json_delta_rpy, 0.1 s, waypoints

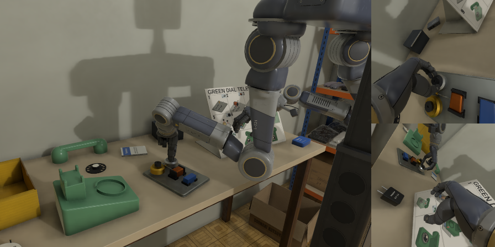R 331 -41 113, 30 20 -93, 36 88 30, 63, tips 14 7 125, 24 85 125, 6 86 126, -9 40 66, -21 39 59. L 400 275 52, -1 1 -100, -80 60 1, 24, tips 15 -27 125, 24 -66 125, 6 -67 125, -10 -40 59, -22 -39 53. Base. Camera -301 748 489, 75 -57 -34, -59 -81 5

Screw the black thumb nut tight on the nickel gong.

{"right": {"position": {"x": -0.6, "y": -0.1, "z": 0.4}, "thumb": {"thumb_x": 0.0, "thumb_y": -0.1, "thumb_z": 0.0}, "index": {"index_x": 0.0, "index_y": 1.0, "index_z": 0.0}, "middle": {"middle_x": 0.0, "middle_y": 1.0, "middle_z": 0.0}, "ring": {"ring_x": 0.0, "ring_y": 0.0, "ring_z": 0.1}, "little": {"little_x": 0.8, "little_y": 0.6, "little_z": 0.2}}, "left": {"position": {"x": -1.6, "y": -0.7, "z": 0.6}, "rotation": {"roll": 0.1, "pitch": -0.3, "yaw": 44.2}, "grip": 0.26, "thumb": {"thumb_x": -0.1, "thumb_y": 0.8, "thumb_z": -0.6}, "index": {"index_x": 0.0, "index_y": -0.6, "index_z": 0.1}, "middle": {"middle_x": 0.0, "middle_y": -0.3, "middle_z": 0.0}, "ring": {"ring_x": 0.0, "ring_y": 0.0, "ring_z": 2.0}, "little": {"little_x": 1.0, "little_y": 0.0, "little_z": 2.0}}, "base": {"forward": 0.1, "left": 0.0, "turn_left": 0.0}}
